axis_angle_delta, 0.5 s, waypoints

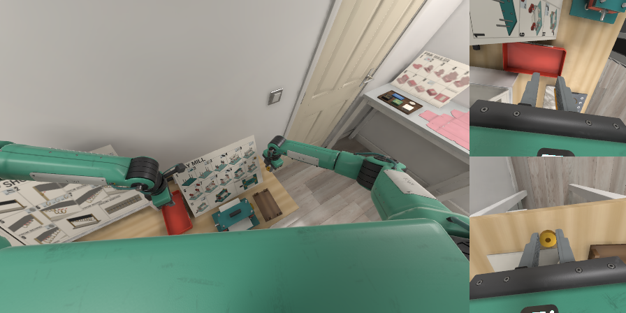R 586 -234 60, 0 0 -100, -88 -47 0, 26. L 354 227 258, 1 -2 -100, -92 -40 0, 26. Base. Camera 128 -4 840, 58 -4 -82, -6 -100 0

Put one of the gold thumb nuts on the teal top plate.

right position: 0.0 0.1 2.3; rotation: 0.25 0.97 0.07 0.2; gripper: 0.0
left position: 0.0 0.0 0.0
base: 0.0 0.0 0.0
